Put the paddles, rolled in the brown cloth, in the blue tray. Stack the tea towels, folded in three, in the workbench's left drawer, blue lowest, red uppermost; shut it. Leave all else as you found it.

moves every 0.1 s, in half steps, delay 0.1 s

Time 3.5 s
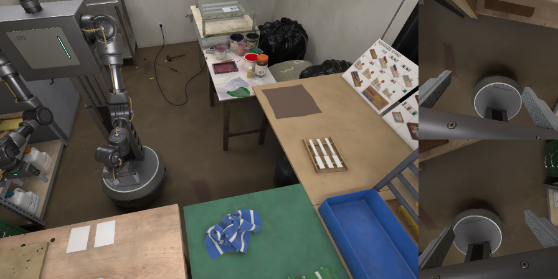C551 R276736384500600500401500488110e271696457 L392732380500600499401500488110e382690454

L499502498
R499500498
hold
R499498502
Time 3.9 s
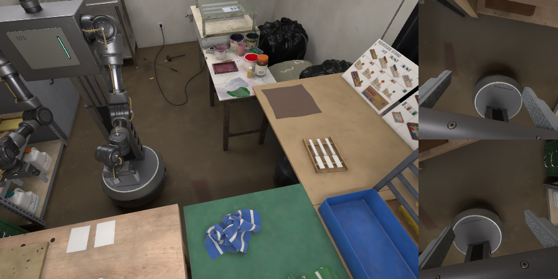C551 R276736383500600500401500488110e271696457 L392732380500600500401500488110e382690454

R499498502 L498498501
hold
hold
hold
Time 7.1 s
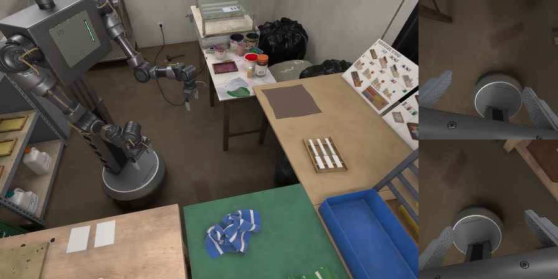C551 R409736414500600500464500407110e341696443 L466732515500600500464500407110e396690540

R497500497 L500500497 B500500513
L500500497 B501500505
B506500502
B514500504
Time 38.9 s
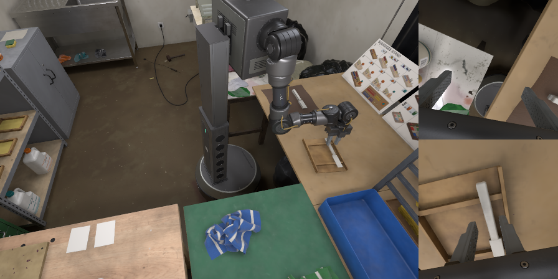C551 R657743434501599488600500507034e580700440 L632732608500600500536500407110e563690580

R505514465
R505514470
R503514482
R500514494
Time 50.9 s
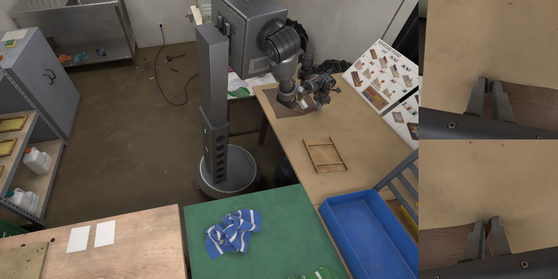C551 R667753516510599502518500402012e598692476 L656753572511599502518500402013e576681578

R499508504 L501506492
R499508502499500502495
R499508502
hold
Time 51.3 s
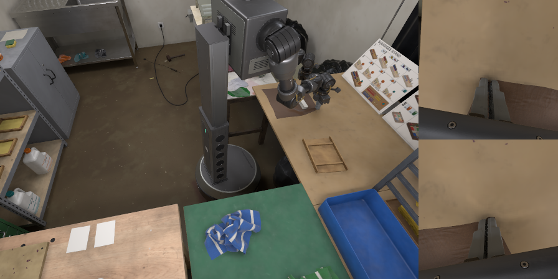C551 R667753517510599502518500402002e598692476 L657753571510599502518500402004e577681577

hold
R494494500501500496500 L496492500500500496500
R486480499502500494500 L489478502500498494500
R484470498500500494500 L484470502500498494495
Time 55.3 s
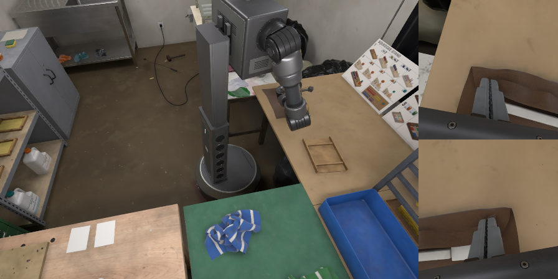C551 R637747513547588509518500402002e599694438 L628747567547588508519499402002e535694602

R485476494 L482478502
R484480492500500500500 L483480500
R484490492 L481488499
R483498493 L481496499
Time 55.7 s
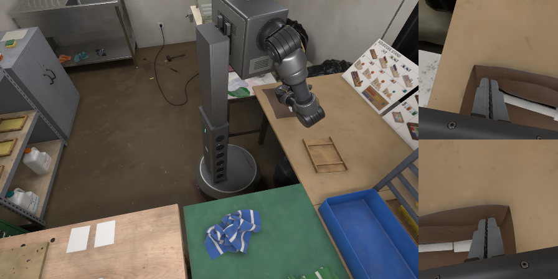C551 R634743511548587509519500402002e612688439 L624743567547588509518500402002e532695603

R480502496 L484502498
R482502497e519488501 L484502498
R484502498e516488498 L484502498
R484502496e515490500 L484504498
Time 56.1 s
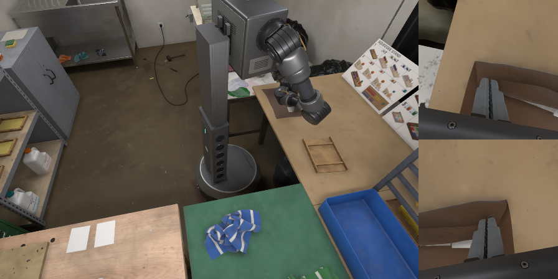C551 R630743510548587509518500402002e619684440 L620743566547588509518500402002e530694606

R489500496
hold
hold
hold
hold
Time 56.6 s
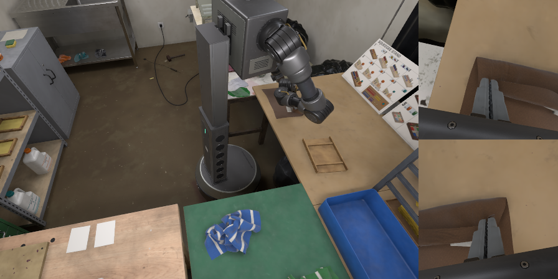C551 R628743510547588509518500402002e621683440 L619743566547588509518500402002e530694607

hold
hold
L502498501
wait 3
R517490505500500506500 L518490503500500506500
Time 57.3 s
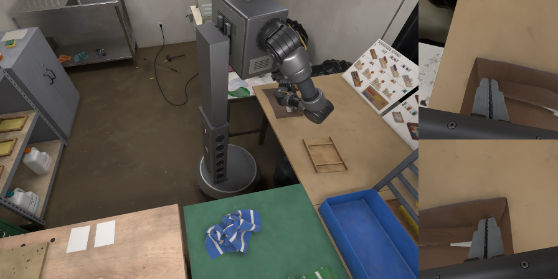C551 R628743510547588509518500402002e621683440 L619743566547588509518500402002e530694606

R538480508497500512500 L536480506498500510500
R546480503497500512500 L541478505499498514500
R548480504498500510500 L541480505499498513500
R546488507497500512500 L542490508499500513500
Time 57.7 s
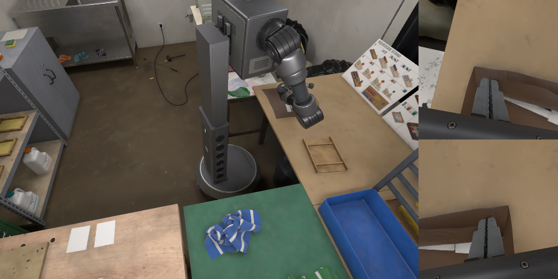C551 R636739511540591508519501402002e606691438 L626739567540591507518500402002e534699587

R546498509497500512500 L544498509499500513500
R544504509496500511500 L544502509497500514500
R545506507496500511500 L543502506497500514500
R547512506497500512500 L543510504499500513500
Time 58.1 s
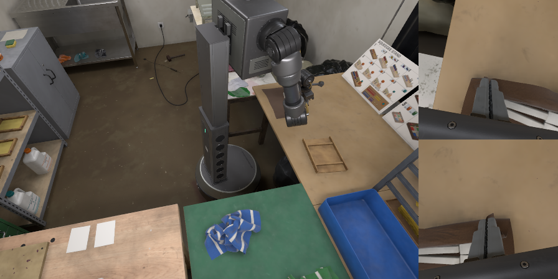C551 R644739513532595506519500402002e598695445 L635739569532595506518500402002e542698579

R550520504497500512500 L547518506499500513500
R549524506497502512500 L548524508497500512500
R550526509497502512500 L546526507497500512500
R546530507497500512500 L545530507497500512500
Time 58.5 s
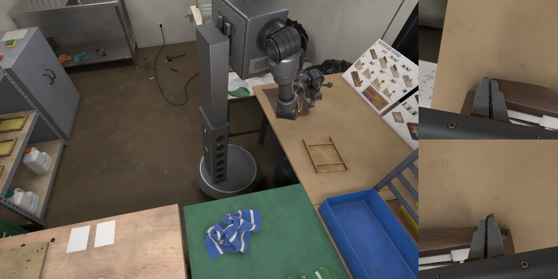C551 R655743514522597505518500402002e593697460 L645742570522597504518500402002e556693577

R540534507497500512500 L541532505497500512500
R541534505497500512500 L539534505497500512500
R536532506498500510529 L535532503497500512500
R522520504500500506500 L520520504
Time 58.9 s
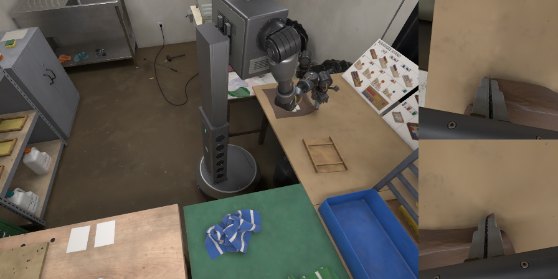C551 R665751515511599503518501402002e596692477 L655751571512599502518500402002e575683577

R507506503
hold
R496492499
R497480497
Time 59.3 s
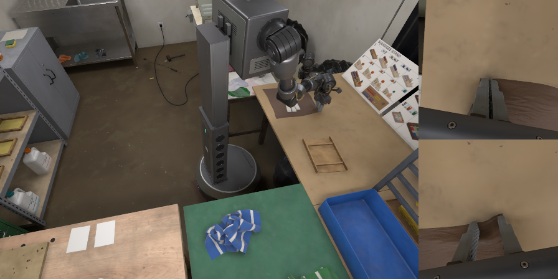C551 R667752516510600503518501402031e597691478 L656752571510599502518500402002e576682577

R497466497
R495458496
R494458493
R495474496
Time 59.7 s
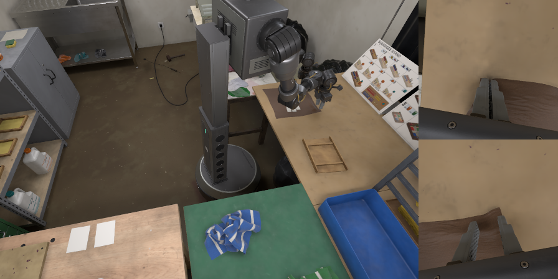C551 R666745515510599503518501402031e600692472 L656752571510599502518500402002e576682577

R498492499 L500498500
hold
hold
R488500504496486499500
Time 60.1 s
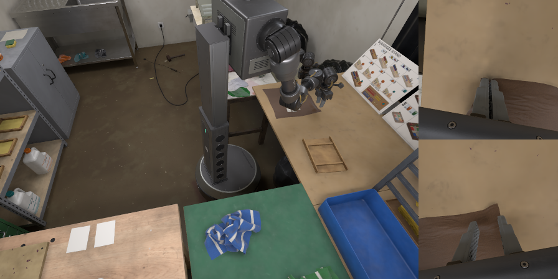C551 R666743515510599503518501402031e600692472 L656752571510599502518500402002e576682577

R474498505494472498500
R470500505494468498500
R471500508494468498500
R471500508494468498500
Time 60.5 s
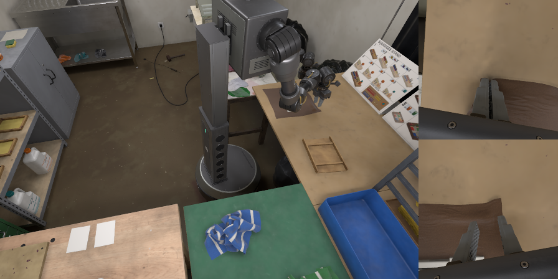C551 R662743516511599501534497406031e599693468 L656752571510599502518500402002e576682577

R474500507494468498500
R471500508494468498500
R471500508494468498497
R472500506494470498500
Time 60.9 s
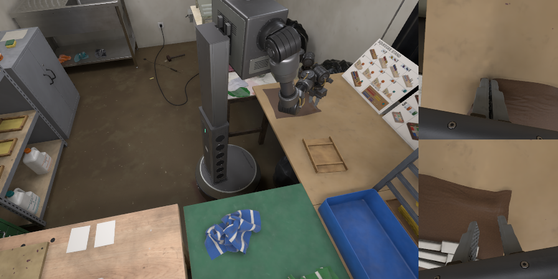C551 R655743517513599499556492417031e597695464 L656752571510599502518500402002e576682577

R471500508494468498500
R471500508494468498500
R471500508494468498500
R463504513492468503500
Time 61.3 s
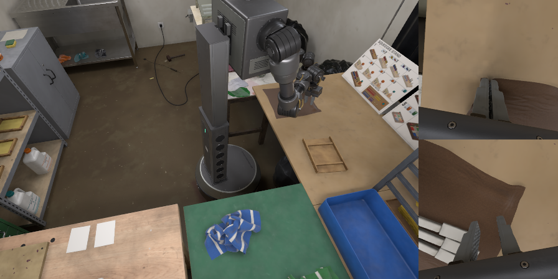C551 R649743519515599498575487436028e595696460 L656752571510599502518500402002e576682577

R454508523492468510500
R449510527491468512500
R449508527491470512500
R449508525491470512500e494498521
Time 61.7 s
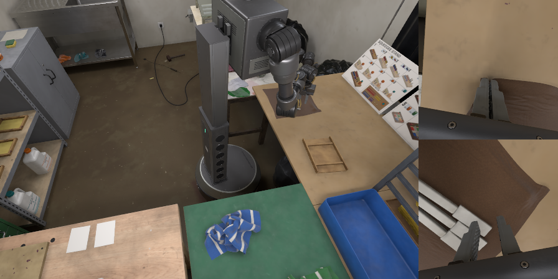C551 R639744524510599495589489457028e592697463 L656752571510599502518500402002e576682577

R449508525493468512500e497498525
R450508523493470512500e491498522
R449508525491470512497e484500524
R449508525492468510497e482500525
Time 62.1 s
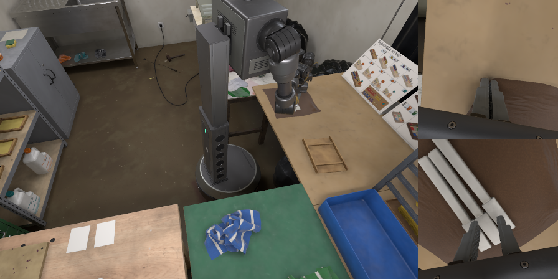C551 R629746529504600491597494476028e591696467 L656752571510599502518500402002e576682577

R452508524492470510500
R468504515495482507500
hold
hold
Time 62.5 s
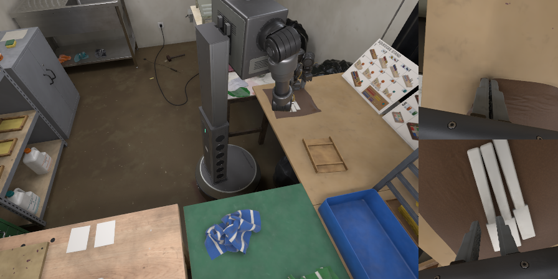C551 R620748533500599486600500496025e588696471 L656752571510599502518500402002e576682577

hold
hold
hold
R500506500
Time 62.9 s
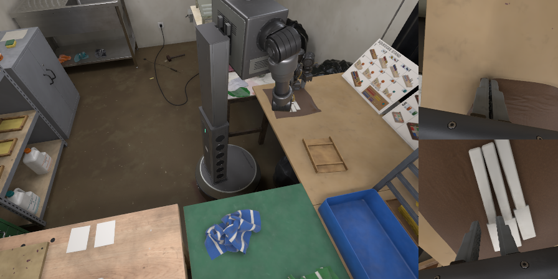C551 R620747533499599486600500496025e588696471 L656752571510599502518500402002e576682577

R501514498
R501516496
R503514497
R503510499
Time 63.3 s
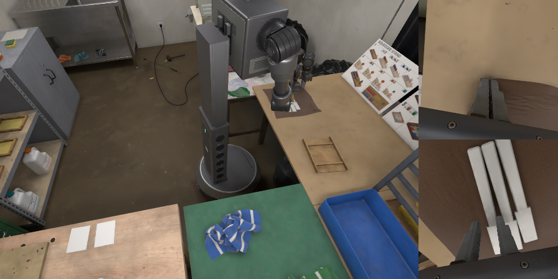C551 R620750533499599486600500496025e587696472 L656752571510599502518500402002e576682577

R500508500
R498508499
R498508499
R500506500
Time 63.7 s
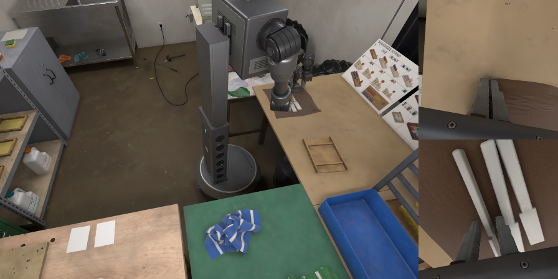C551 R620752533499599486600500496025e586696472 L656752571510599502518500402002e576682577

R500506500
hold
hold
hold
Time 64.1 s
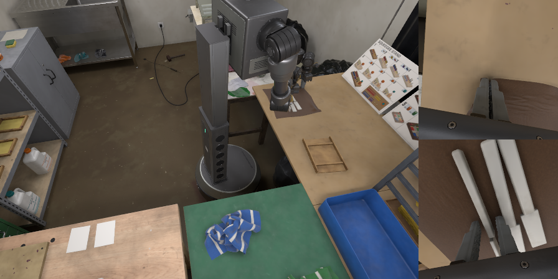C551 R620753533499599486600500496025e586696472 L656752571510599502518500402002e576682577

R500500500500500500475
hold
hold
hold
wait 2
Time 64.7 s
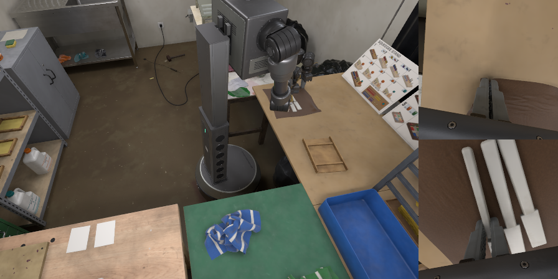C551 R620753533499599486600500496009e586696472 L656752571510599502518500402002e576682577

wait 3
Re507498505
hold
Re512494509
hold
